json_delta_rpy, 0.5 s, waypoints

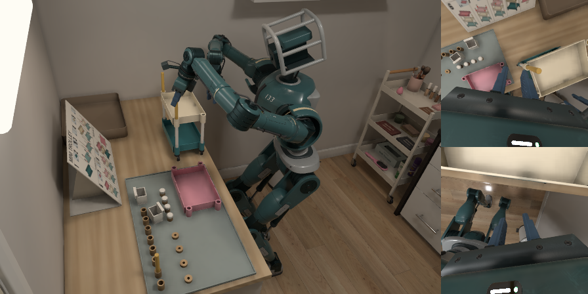R 302 -197 223, 1 0 -100, 48 -88 0, 34. L 495 24 352, 31 -15 -94, -42 -91 1, 28. Base. Camera 604 1200 1049, -20 -76 -61, -98 20 7

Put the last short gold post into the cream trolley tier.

{"right": {"position": {"x": 0.1, "y": 0.2, "z": 0.0}}, "left": {"position": {"x": 40.3, "y": 184.0, "z": -61.5}, "rotation": {"roll": 0.1, "pitch": 0.4, "yaw": 19.6}}, "base": {"forward": -0.1, "left": -0.1, "turn_left": 0.0}}
